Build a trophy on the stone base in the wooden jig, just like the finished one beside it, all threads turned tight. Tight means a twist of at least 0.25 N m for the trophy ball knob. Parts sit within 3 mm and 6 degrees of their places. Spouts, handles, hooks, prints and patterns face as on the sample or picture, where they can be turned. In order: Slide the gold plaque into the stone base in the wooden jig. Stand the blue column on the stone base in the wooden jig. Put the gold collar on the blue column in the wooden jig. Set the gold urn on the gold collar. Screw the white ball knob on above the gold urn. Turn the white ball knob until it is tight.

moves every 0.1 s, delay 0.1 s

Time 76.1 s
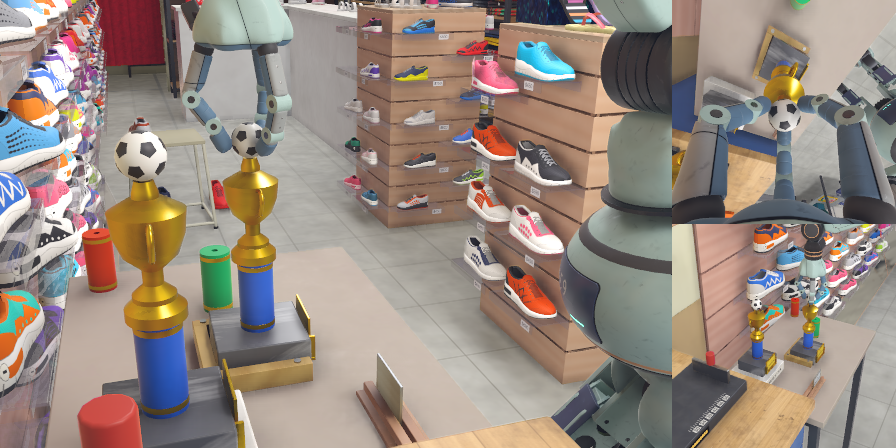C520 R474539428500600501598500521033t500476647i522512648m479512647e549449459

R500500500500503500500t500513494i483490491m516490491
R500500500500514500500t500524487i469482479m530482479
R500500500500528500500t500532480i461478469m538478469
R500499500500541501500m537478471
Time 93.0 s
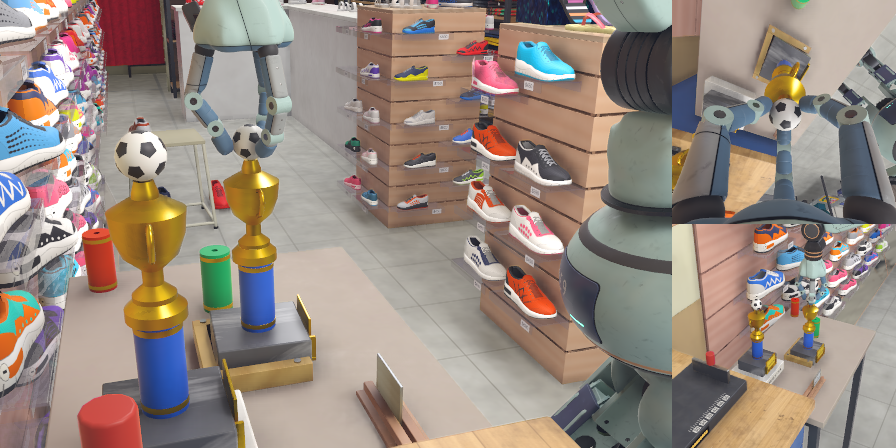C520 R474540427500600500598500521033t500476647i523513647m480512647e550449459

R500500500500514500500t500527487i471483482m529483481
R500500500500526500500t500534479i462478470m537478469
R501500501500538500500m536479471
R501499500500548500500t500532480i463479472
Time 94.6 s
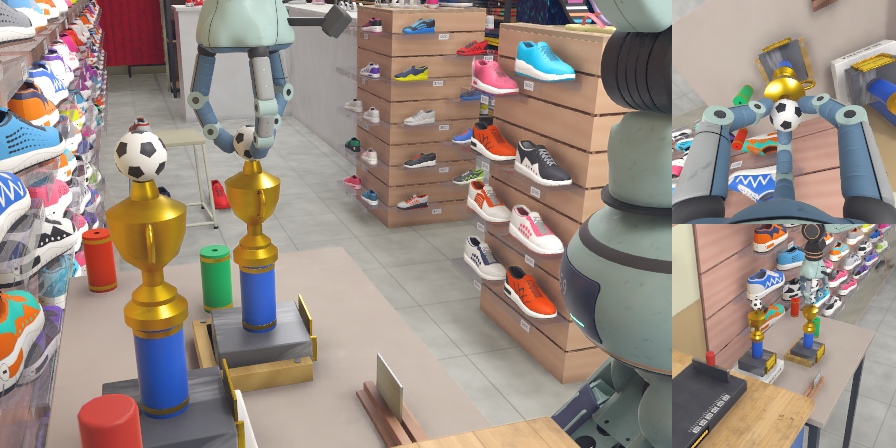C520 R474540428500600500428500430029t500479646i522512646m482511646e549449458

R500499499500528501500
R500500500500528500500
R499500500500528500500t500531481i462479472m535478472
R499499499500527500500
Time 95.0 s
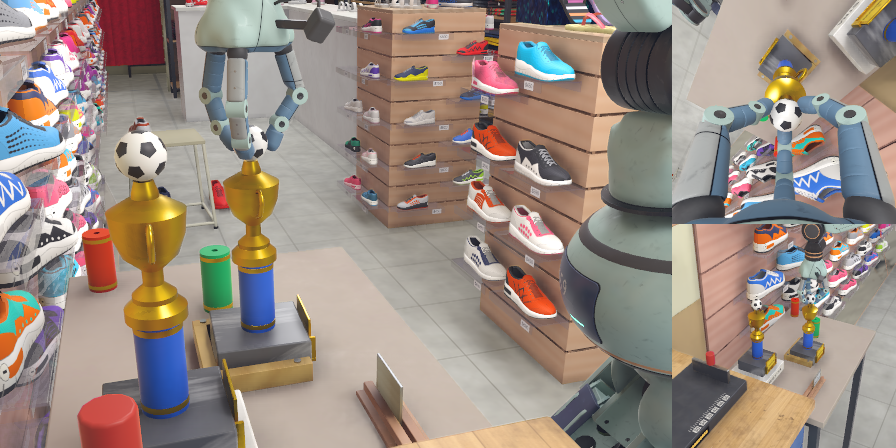C520 R474540428500600501406500467029t500479646i522512646m482511646e549449459

R500499499500527500500
R500500499500528500500
R500500500500528500500
R500499500500528500500
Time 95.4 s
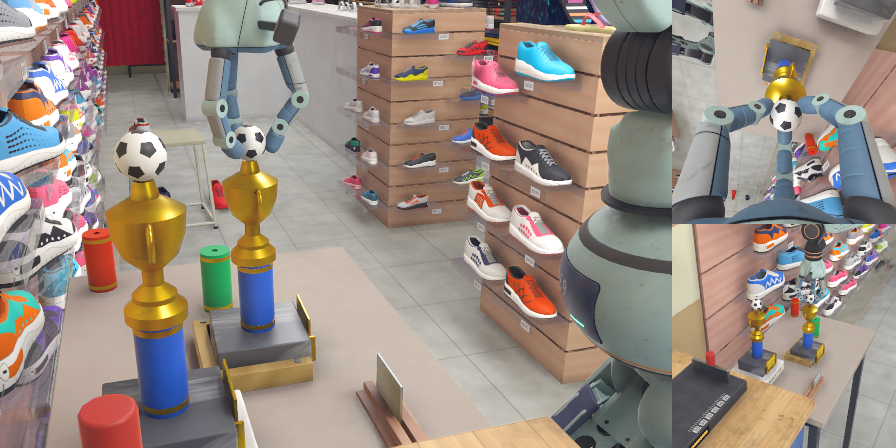C520 R474540427500600500400500507029t500479646i521513646m482511646e549449459

R500499499500528500500
R499499499501528500500
R499499499501528500500i462480472m534476472
R500499499500528501500
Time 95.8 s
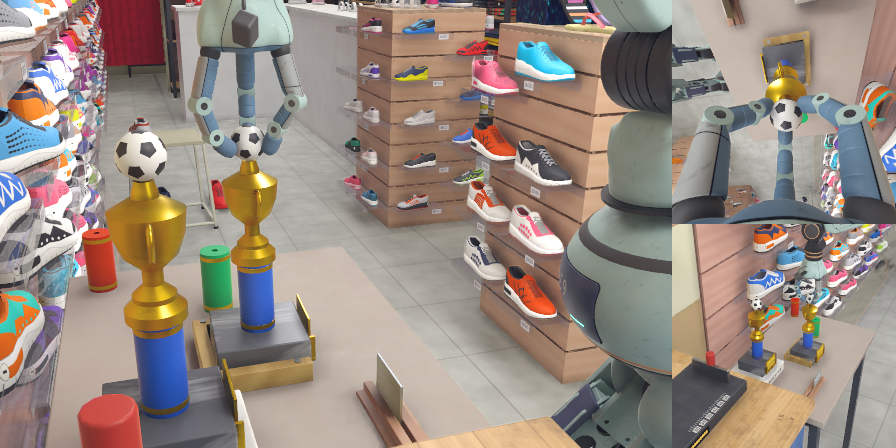C520 R474540428501600501412500547029t500479646i522512646m483512646e549449458

R500500500500528501500
R500499500500526500500
R499499499500520500500i461482472m533475472
R499499499500514500500
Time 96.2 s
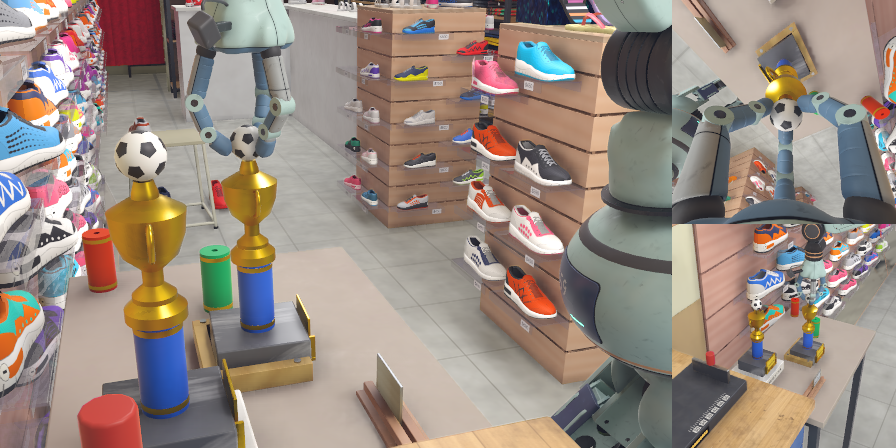C520 R474540427500600500436500577029t500479646i524510646m484513645e549449459

R500499500500511500500t501531481i458484471m530473473
R500500500500510500500
R500500500500510500500
R499499500501510500500t501531481i458485471m529472473
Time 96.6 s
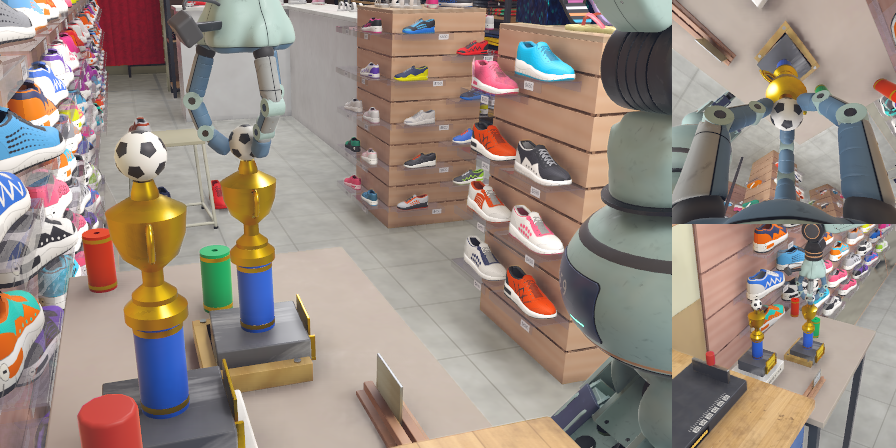C520 R474540427500600500448500585029t500479646i524510646m485513645e550449459

R499499500501510500500
R500500500499497500500t501531481i457486471
hold
R500500500500498500500
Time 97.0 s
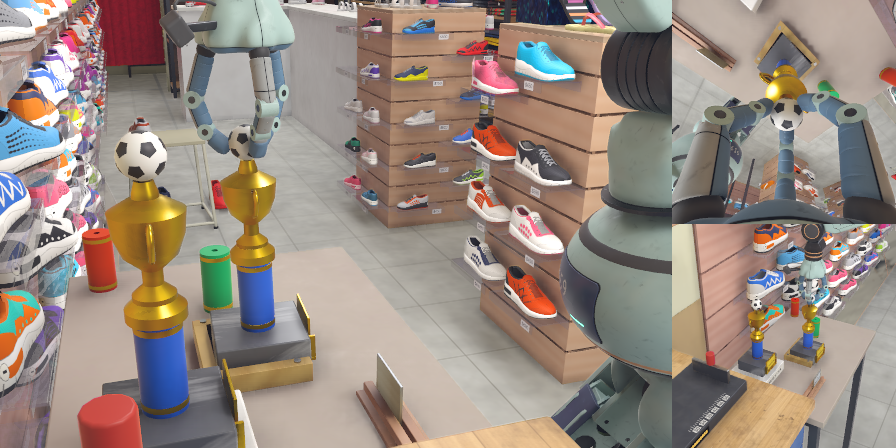C520 R474540428500600500450500586029t500479646i523512646m484512646e550449459

hold
Rt501531481i458484470m530473472
R500500500500505500500t501531481m530472472
R500500500500513500500t501531481
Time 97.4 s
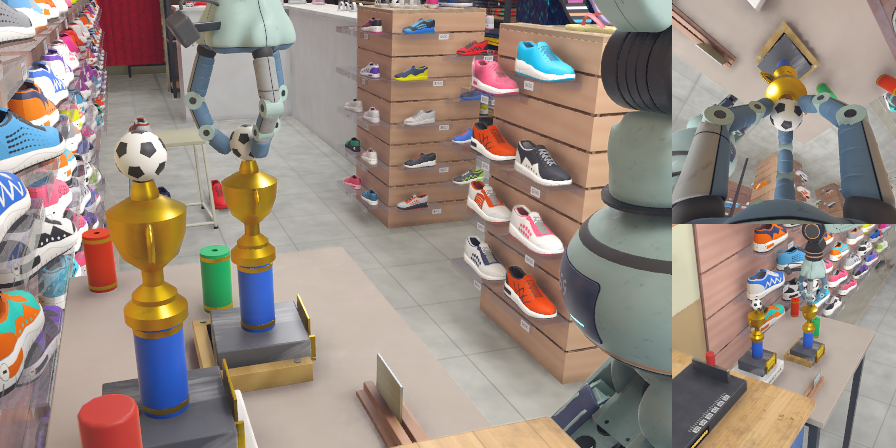C520 R474540427500600500450500587029t500479646i523512646m483512646e550449459

R499500500500519500500t501531481i458485470
R499500500500521500500t501531481
R499500500500517500500t501531481
R499500500500510500500t501531482i457486471
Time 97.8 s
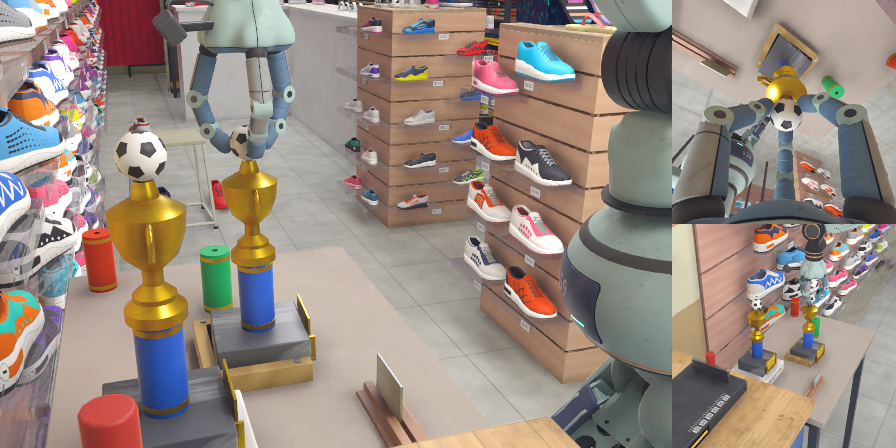C520 R474540427500600500472500596029t500479646i523511646m484512646e550449459

Rt502531481m529471472
R500500500500498500500t502531481i457487470
R500500500500498500500t502531481m528470472
Rt502531481i456487470
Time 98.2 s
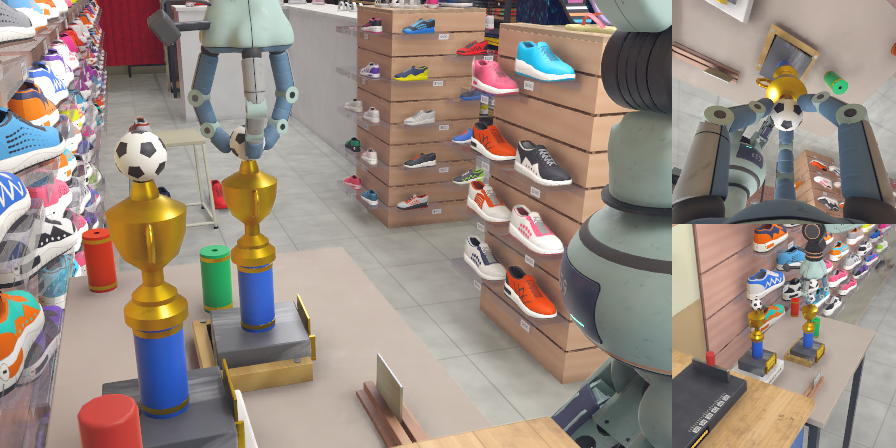C520 R475540427500600500473500596029t500479646i523511646m484512646e550449459

Rt502531481
Rt502531481i457488470
Rt501518491i472491486m518481487
R499500500500502500500t500502499i497499499m502498499
Rt500498500i501501500m499501500
R499500500500502500500t500496500i503502500m497501500
R499499500t500490500i506505500m491504500
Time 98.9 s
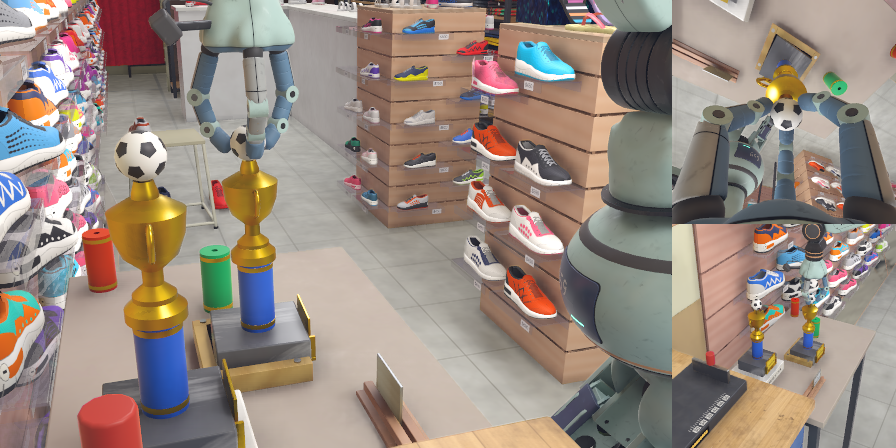C520 R475540427500600500474500597033t500477647i525512646m482514646e550449459

R499495500t500476499i518513500m478510499
R500488500500500500500t500477499i516511500m475512499
R501480500t500485500i511508500m483507500
R507476502m493503500
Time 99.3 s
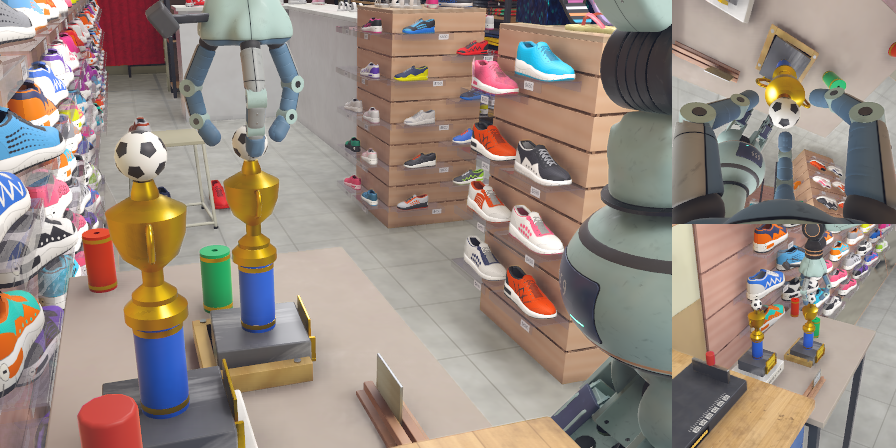C520 R474536427500600500475500597075t500454646i540522646m461523646e551448459

R517477506
R526481509
R533487511
R536492513
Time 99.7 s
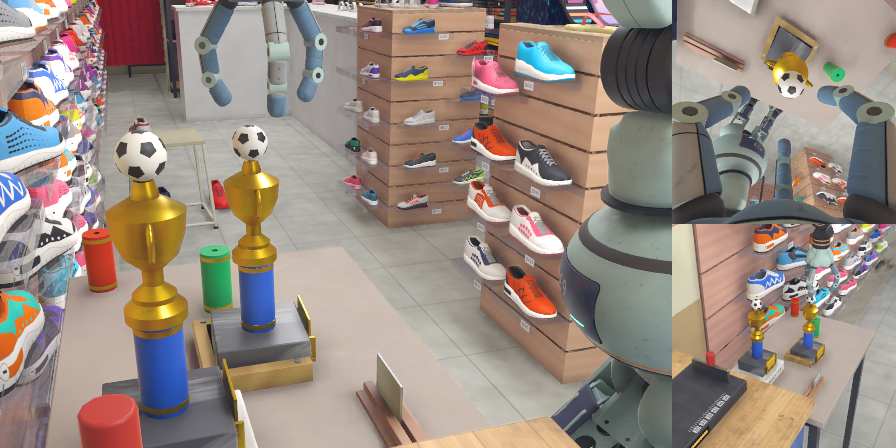C520 R483527430499600500475500597081t500452647i542524646m458525646e562442464

R538494513
R536496512
R532498511
R526499509
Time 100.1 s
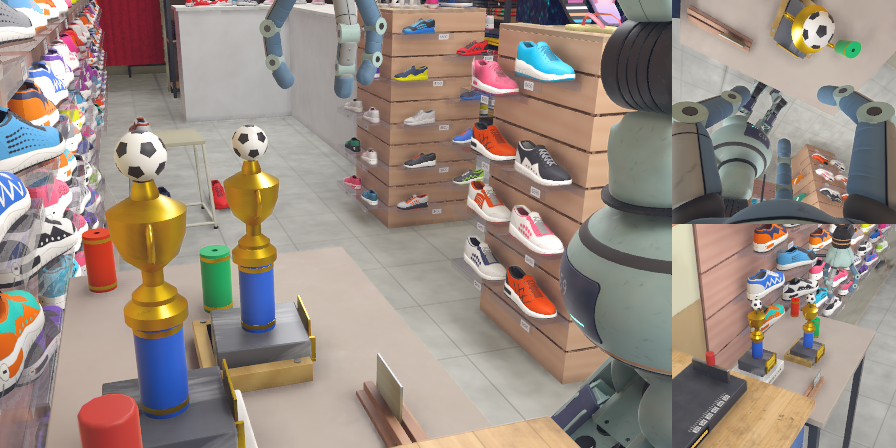C520 R499525435499600500475500597081t500452647i542524646m458525646e576437470

R517499506
R509500504
hold
hold
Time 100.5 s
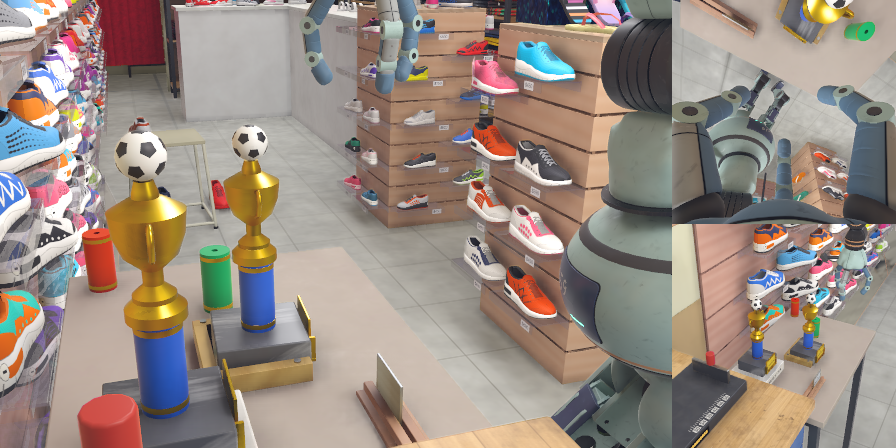C520 R505525438499600500475500597081t500452647i542524646m458525646e581436472

hold
hold
hold
hold
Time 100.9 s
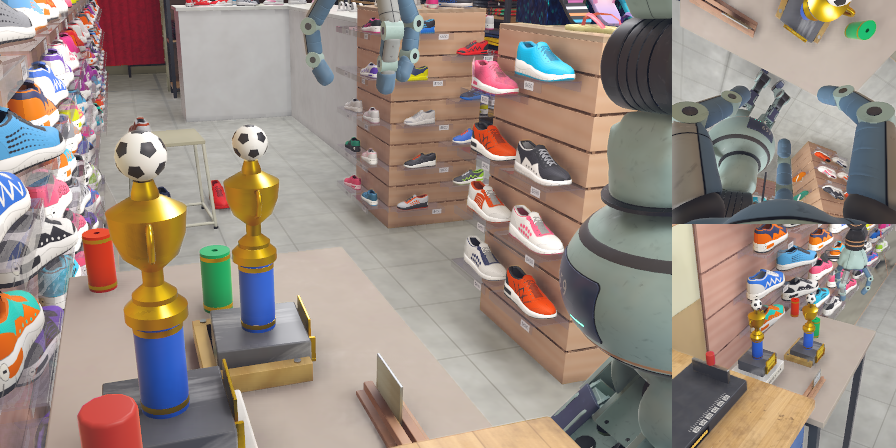C520 R505525438500600500475500597081t500452647i542524646m458525646e580436472

hold
hold
hold
hold
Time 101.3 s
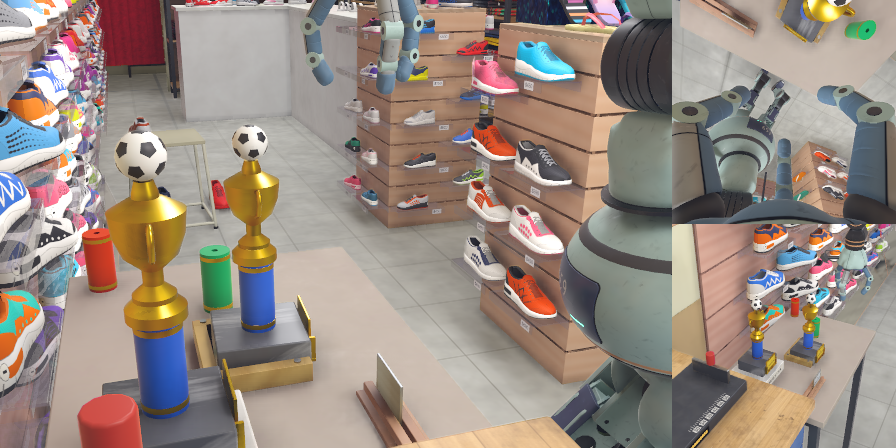C520 R505525438500600500475500597081t500452647i542524646m458525646e580436472

hold
hold
hold
hold
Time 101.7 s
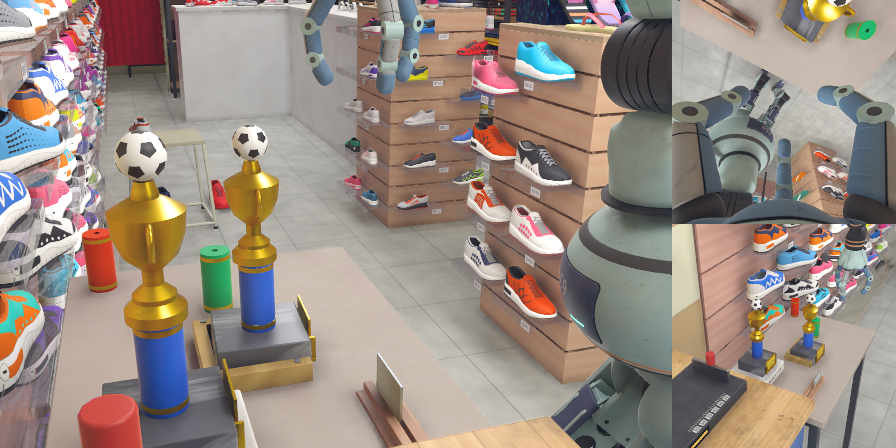C520 R505525438500600500475500597081t500452647i542524646m458525646e580436472

done
